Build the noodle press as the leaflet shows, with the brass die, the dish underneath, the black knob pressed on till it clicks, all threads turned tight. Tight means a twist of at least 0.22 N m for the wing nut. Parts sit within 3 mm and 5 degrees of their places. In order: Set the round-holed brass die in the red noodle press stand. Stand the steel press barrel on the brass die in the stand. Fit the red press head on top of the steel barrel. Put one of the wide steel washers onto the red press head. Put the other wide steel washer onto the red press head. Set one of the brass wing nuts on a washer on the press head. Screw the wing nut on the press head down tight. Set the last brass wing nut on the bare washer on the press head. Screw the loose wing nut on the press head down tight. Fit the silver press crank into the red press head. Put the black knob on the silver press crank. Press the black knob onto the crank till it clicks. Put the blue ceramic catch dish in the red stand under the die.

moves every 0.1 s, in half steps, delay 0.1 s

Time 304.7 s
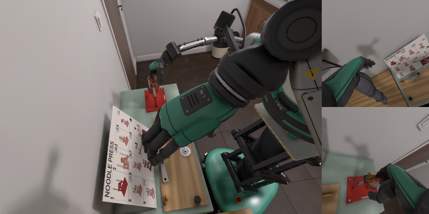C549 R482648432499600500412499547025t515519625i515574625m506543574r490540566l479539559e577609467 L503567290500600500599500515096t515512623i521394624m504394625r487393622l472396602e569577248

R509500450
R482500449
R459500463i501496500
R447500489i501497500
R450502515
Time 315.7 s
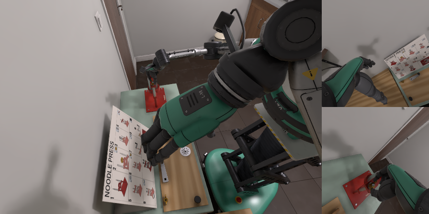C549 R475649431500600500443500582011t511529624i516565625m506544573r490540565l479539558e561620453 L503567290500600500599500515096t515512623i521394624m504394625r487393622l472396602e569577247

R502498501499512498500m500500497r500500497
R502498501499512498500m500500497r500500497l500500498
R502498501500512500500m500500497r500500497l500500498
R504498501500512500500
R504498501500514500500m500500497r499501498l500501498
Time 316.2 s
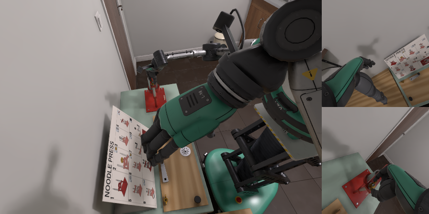C549 R475649431500600500451500587011t510529623i516565625m506544568r491540560l479540554e559621451 L503567290500600500599500515096t515512623i521394624m504394625r487393622l472396602e569577247

R504498501500514500500
R504498501500512500500
R504498501500514500500m500501499r500502499
R504498501500522500500
R504498501500528500500
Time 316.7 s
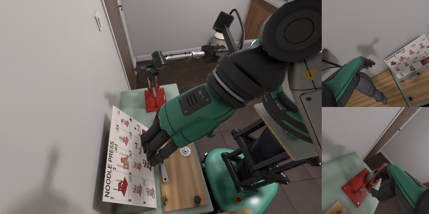C549 R475649431500600500460500592011t510529623i516565625m506544565r490541558l479541552e557622449 L503567290500600500599500515096t515512623i521394624m504394625r487393622l472396602e569577247

R504498499499522498500
hold
R502498501500494500500
hold
R504498501
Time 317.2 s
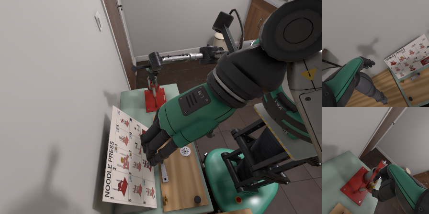C549 R474649431500600500471500596011t509529623i516565625m506545564r490543557l479541552e555622446 L503567290500600500599500515096t515512623i521394624m504394625r487393622l472396602e569577248

R504498499500502500500
hold
R504498499500508500500e496494499
R501498498500520500500e487474499
R501498498500530500500e480446503
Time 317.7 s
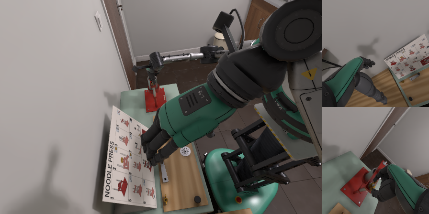C549 R475649431499600500470500595011t509529623i516565625m506545564r490543557l479541552e555622447 L503567290500600500599500515096t515512623i521394624m504394625r487393622l472396602e569577247

R504498499500536500500e478434504
R504498501498532501500e482442503
R504496501498520501500
hold
R504498501499504498500
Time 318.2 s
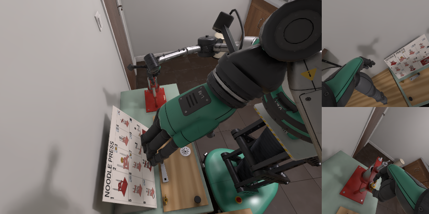C549 R474649431499600500492500600010t506530623i517566625m506545564r490543557l479541552e551610447 L503568290500600500599500515096t515512623i521394624m504394625r487393622l472396602e569577247

hold
hold
R502498499500500500500
hold
hold
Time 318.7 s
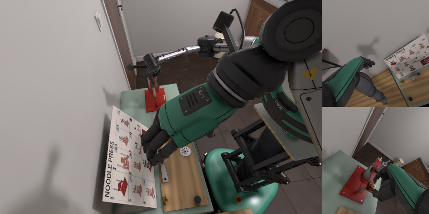C549 R474649431499600500492499600011t506530623i517565625m506545564r490543557l479541552e551610447 L503567290500600500599500515096t515512623i521394624m504394625r487393622l472396602e569577248

hold
R502498499500500500500
hold
hold
hold
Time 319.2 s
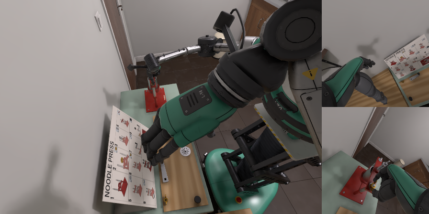C549 R474649431499600501491499600011t506529623i516565625m506545564r490543557l479541552e551610447 L503567290500600500599500515096t515512623i521394624m504394625r487393622l472396602e569577248

hold
Rt509505500i500495499m500500501l500500501
Rt509502501i499498500m500499504r500498503l501499502
R502498499500500500500t509498501i499501500m500498508r500499503l501499505
R504498499500498500500t508497501i498502500m500499508r500498507l500499504
R504498499499488498500t510497501i498502500r500499505
R504498499499478498500t512497501i498503500r500499504l500500502
R504494499500468500500t512497501r500500502
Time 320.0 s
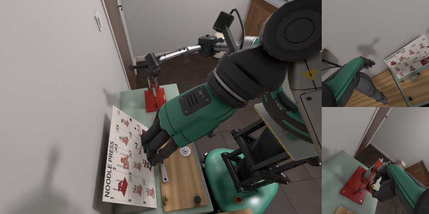C549 R474649431500600500485500599012t508528623i516566625m506543574r490540564l478539557e552610448 L503567290500600500599500515096t515512623i521394624m504394625r487393622l472396602e569577248

R504490499500464500500t512497501i497503500l500500502
R501480496500464500500t511498501
R502466491500466500500t506501500i499501500
R503458474500470500500t499507499i501494499m500500499r500500499l501500499
R505462447500472500500t496508498i502492498m500500497r500500497l501500497
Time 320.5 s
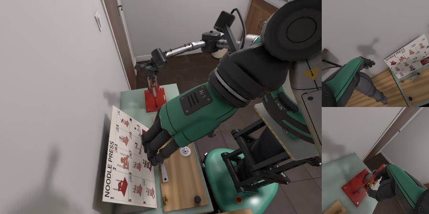C549 R475644430499600500456499590016t520525624i515568625m506543574r490540566l478539559e557608454 L503567290500600500599500515096t515512623i521394624m504394625r487393622l472396602e569577248

R506478422500470500500t496500500i500500501m500500501r500500501l500500501
R508498407500468500500r500500501e483502484
R509512400500464500500i499504501l500500502e483506482
R508520398500460500500e482510478
R510524398498458501500e483514476
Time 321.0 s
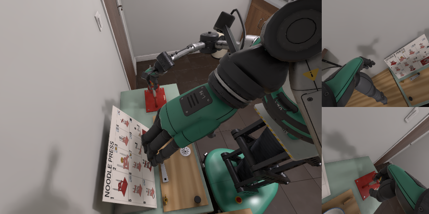C549 R477642409499600500432499574014t515527624i515567626m506543574r490540566l478539560e554607451 L503567290500600500599500515096t515512623i521394624m504394625r487393622l472396602e569577248

R511526400498460501500e483514474
R509528400500460500500e480516470
R508530398500460500500e479518468
R508530398500460500500e479518466
R510530398500458500500e480516464
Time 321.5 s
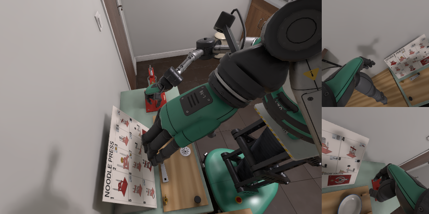C549 R479649384499600500411499546014t515527624i515568626m506543575r490540566l479539560e549611444 L503567290500600500599500515096t515512623i521394624m504394625r487393622l472396602e569577248

R509532400500458500500e481516461
R509532402498460501500e483518461
R510532404498462501500e482518457
R509534402500460500500e482518455
R509534400500458500500e483516453
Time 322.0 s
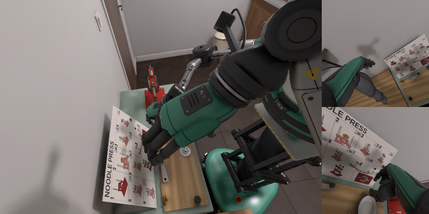C549 R481657359500600500401500512014t515527624i515568626m506543575r490540566l479539560e544616434 L503567290500600500599500515096t515512623i521394624m504394625r487393622l472396602e569577247

R509536402500460500500e485516450
R510536404498460501500e487514450
R510538404498460501500
R509538402498460501500
R510540404500460500500
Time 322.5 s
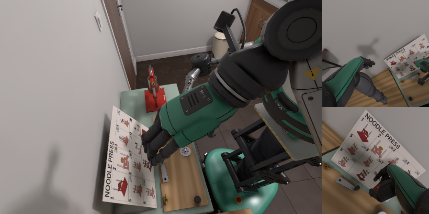C549 R483667334500600500403500477014t515527624i515568626m506543575r490540566l479539560e540619421 L503567290500600500599500515096t515512623i521394624m504394625r487393622l472396602e569577248

R508540405500460500500
R508540405500460500500
R508542405498460501500e498508430
R508544407498460501500e502506429
R507546409499460502500e507506424
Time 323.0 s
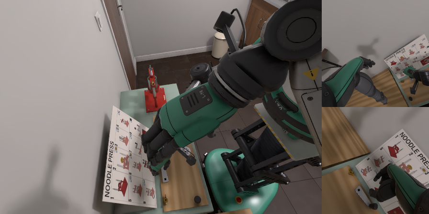C549 R485677310501600500417501445014t515527624i515568626m506543575r490540566l479539560e538623404 L503567290500600500599500515096t515512623i521394624m504394625r487393622l472396602e569577248

R509552411498462501500e513510416
R508554419498470501500
R506556436500480500500
R503548458501488502500e518504442
R501532479e510498466
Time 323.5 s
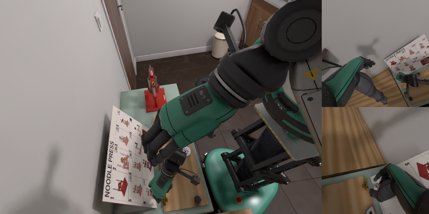C549 R487690290501600501434501425014t515527624i515568626m506543575r490540566l479539560e542625383 L503567290500600500599500515096t515512623i521394624m504394625r487393622l472396602e569577247

R498516492e503496487
Re501498498
hold
hold
hold
hold
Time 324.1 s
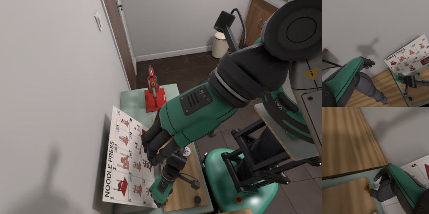C549 R487693288499600500435500424014t515527624i515568626m506543575r490540566l479539560e543624378 L503567290500600500599500515096t515512623i521394624m504394625r487393622l472396602e569577248

R502506501t500498500i500502500
R503512503
R505524503
R505530503499502498500
R504532501
R502528501
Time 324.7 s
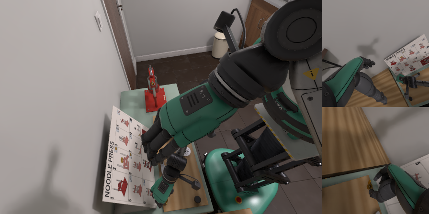C549 R488698289500600500435500424017t515525624i515569626m506543575r490540566l479539560e544626378 L503567290500600500599500515096t515512623i521394624m504394625r487393622l472396602e569577248

R500520500
R500510500
hold
hold
hold
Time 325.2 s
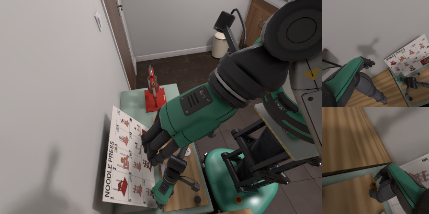C549 R488702289500600500434500425017t515525624i515569626m506543575r490540566l479539560e546628376 L503567290500600500599500515096t515512623i521394624m504394625r487393622l472396602e569577248

Rt500502500i500497500
Rt500505500i500494500
hold
Rt500504500i500494500
Rt500503500i501494500
Rt500503500i501494500
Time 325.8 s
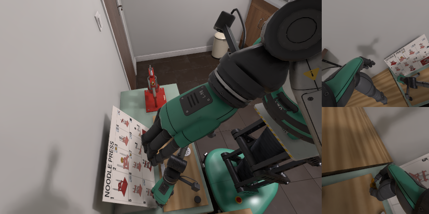C549 R488702289500600500434500425008t515530624i515562626m506543575r490540566l479539560e546628376 L503567290500600500599500515096t515512623i521394624m504394625r487393622l472396602e569577248

Rt500499500i500498499
Rt500504499i500494498m500500499r500500499l500500499
R500498500t501507498i501493497m500500497r500500497l501500497
R500494500i501494498
R501486502t501508498i501494498m500500497r500500497l501500497
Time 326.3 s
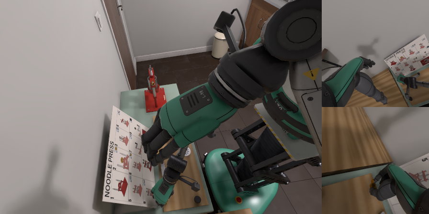C549 R488702289500600500434500425006t515530624i516559625m507543573r490540564l479539558e546628376 L503567290500600500599500515096t515512623i521394624m504394625r487393622l472396602e569577248

R501472510m500500497r500500497
R504456522m500500497r500500497l500500498
R507446548500504500500
R511442572500508500500m500500497r500501498l500501498e469480601
R512446592500512500500e475478614
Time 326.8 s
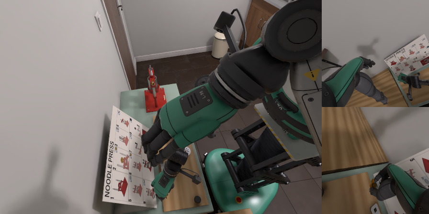C549 R489693295500600500433500426006t515531624i516559625m507544569r490540560l479540554e542626385 L503567290500600500599500515096t515512623i521394624m504394625r487393622l472396602e569577248

R515450602500514500500m500500497r500501498l500501498
R516460606499516498500
R515460604499516498500
R514464606501516498500m500501499r499502499
R512464608501518498500e517476597
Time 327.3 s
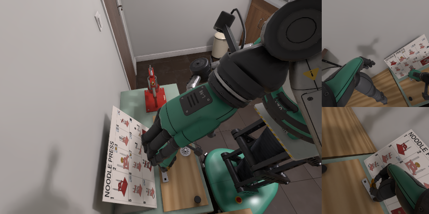C549 R492682320499600499424499435006t515531624i516559625m507544565r490541558l478541552e539622414 L503567290500600500599500515096t515512623i521394624m504394625r487393622l472396602e569577247

R512464608501518498500
R512464608502518499500
R512466608502516499500
R510468607501516498500
R508468608499518498500
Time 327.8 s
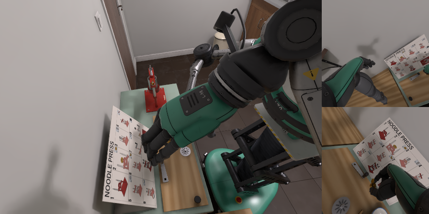C549 R496673347499600500415499447007t515531624i516559625m507545565r490543557l478541552e546617438 L503567290500600500599500515096t515512623i521394624m504394625r487393622l472396602e569577247

R508468610499518498500e552464577
R507468612501518498500e557460576
R507468612502518499500e562460568
R507468610502516499500
R504470609499516498500
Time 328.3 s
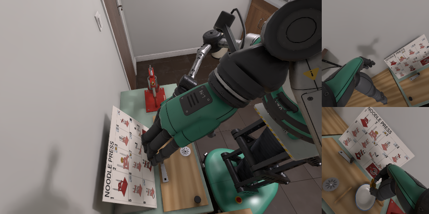C549 R498665374499600500408499461007t515531624i516559625m507545565r490543557l478541552e560609457 L503567290500600500599500515096t515512623i521394624m504394625r487393622l472396602e569577248

R502468607499516498500
R502470609499518498500
R500468610502518499500
R501470612502518499500
R498470608500516500500
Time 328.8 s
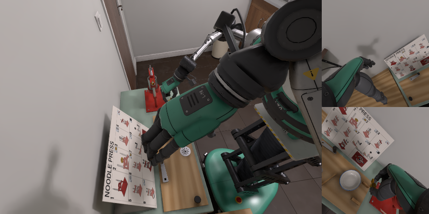C549 R498657402500600500403500475007t515531624i516559625m507545565r490543557l478541552e579600469 L503567290500600500599500515096t515512623i521394624m504394625r487393622l472396602e569577248

R495472607500516500500
R493470607500518500500
R490470610501518498500
R486470609499518498500
R481472608500518500500
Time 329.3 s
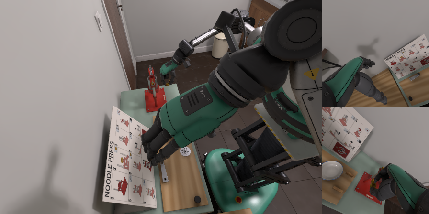C549 R497650429500600500401500490007t515531624i516559625m507545565r490543557l478541552e594593474 L503567290500600500599500515096t515512623i521394624m504394625r487393622l472396602e569577248

R478472605500518500500
R473474602502516499500
R462474599500516500500
R451476596500518500500
R435478583500516500500
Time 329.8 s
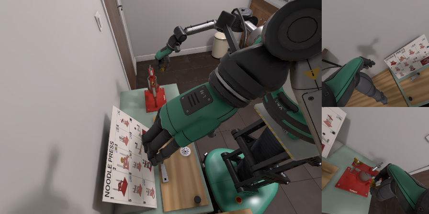C549 R489643455500600499400500504007t515531624i516559625m507545565r490543557l478541552e597591474 L503567290500600500599500515096t515512623i521394624m504394625r487393622l472396602e569577248

R425484568502514499500
R423494545502510501500
R432502524502506501500
R455506510
R478506502
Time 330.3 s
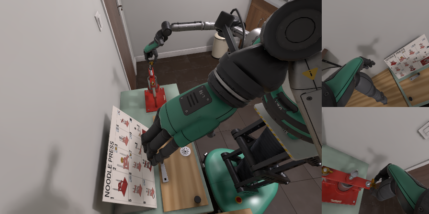C549 R472641469501600499401501513007t515531624i516559625m507545565r490543557l478541552e582597471 L503567290500600500599500515096t515512623i521394624m504394625r487393622l472396602e569577248

hold
hold
hold
hold
hold
R500502500
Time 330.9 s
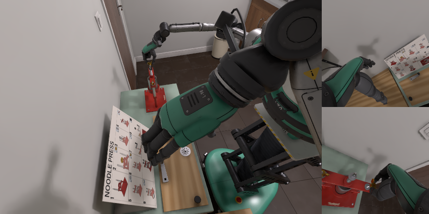C549 R471642469500600500401500513007t515531624i516559625m507545565r490543557l478541552e579598470 L503567290500600500599500515096t515512623i521394624m504394625r487393622l472396602e569577248

R500502500
R500504500
R499506498
R498508499t501508498i500495499
R498510499
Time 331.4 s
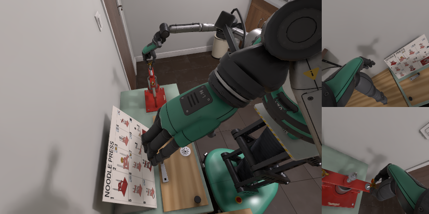C549 R471643469500600500401500513007t515531624i516559625m507545565r490543557l478541552e579598469 L503567290500600500599500515096t515512623i521394624m504394625r487393622l472396602e569577248

R498510499
R499510498i501493498
R499510498
R500510500
R500510500
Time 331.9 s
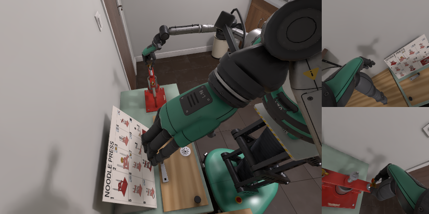C549 R470646468500600500401500513006t516532624i515561626m507545565r490543557l478541552e579599469 L503567290500600500599500515096t515512623i521394624m504394625r487393622l472396602e569577248

R500510500
R500510500
R500510500
R500510500
R500510500
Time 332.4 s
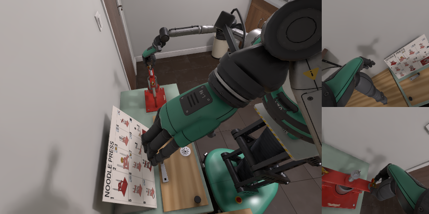C549 R470649468500600500401500513006t516532624i515560626m507545565r490543557l478541552e579599469 L503567290500600500599500515096t515512623i521394624m504394625r487393622l472396602e569577248

R500508500
R500506500e498494501
R500500500
hold
hold
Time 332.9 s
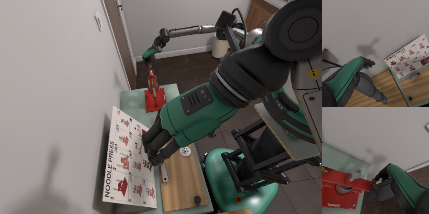C549 R470650468500600500401500513006t516532624i516560626m507545565r490543557l478541552e579598469 L503567290500600500599500515096t515512623i521394624m504394625r487393622l472396602e569577247

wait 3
Rt500504499i501496499
Rt500501500i500499500
Rt500499500i500501500
Rt500499500i500502500
Rt500498500i500502500
Rt500497500i499503500
Rt500493500i499509500m500500502r500500502l500500502
Rt500490500i500512500l500499504
Rt500493500m500498505r501497504l500499503
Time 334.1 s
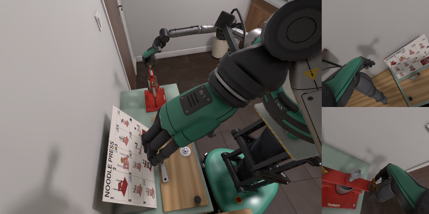C549 R470650468500600500401500513017t516525624i515568626m507545566r490542558l478541553e579598469 L503567290500600500599500515096t515512623i521394624m504394625r487393622l472396602e569577247

Rm499500506r500498504
Rm499500506r500500502l500500502
Rm500500504r500500502
R504494501m500500502r500500502
R512486507t499500500m500500501r500499503l501500502
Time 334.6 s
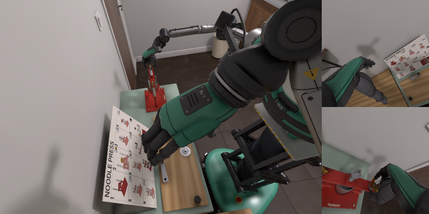C549 R470650468500600500401500513025t516519624i515575626m506544573r490540563l478540557e579598469 L503567290500600500599500515096t515512623i521394624m504394625r487393622l472396602e569577247

R522480513r500500502
R526486520r500500502
R532494520l500499501
R542500511
R547500496
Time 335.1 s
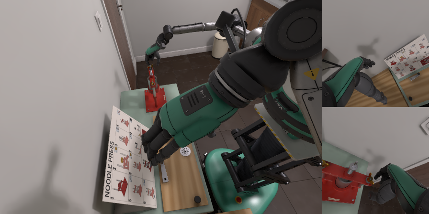C549 R476647472500600500401500514025t515519624i515575626m506544574r490540566l478539559e584596471 L503567290500600500599500515096t515512623i521394624m504394625r487393622l472396602e569577247

R540500473
R521500455
R494500448i500496499
R469498454i500495499
R450500474498500501500
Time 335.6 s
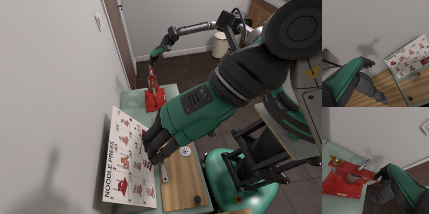C549 R481647464500600500401500514025t515519624i515574625m506544574r490540566l478539560e590594473 L503567290500600500599500515096t515512623i521394624m504394625r487393622l472396602e569577248

R447502502
R456502530500500500500
R478500549i500504501
R506500554i500505501
R530500544i499505501
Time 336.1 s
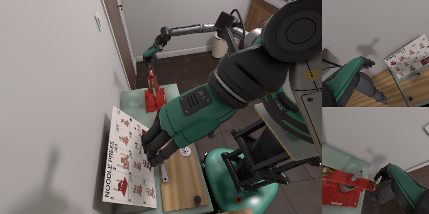C549 R472647468500600500401500514023t515519624i516571625m506544574r490540566l478539560e580598470 L503567290500600500599500515096t515512623i521394624m504394625r487393622l472396602e569577247

R550500524i499504500
R555500498
R546500471i500498500
R523500453i500495500
R494500448i501493500
